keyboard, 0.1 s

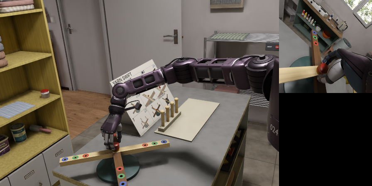R -134 548 850, 1 100 1, -48 1 -88, 38, tips 12 14 105, 20 64 106, 6 64 105, -9 33 55, -18 33 50. Base. Camera 666, -3 38 93, 100 7 0

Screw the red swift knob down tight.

> q5
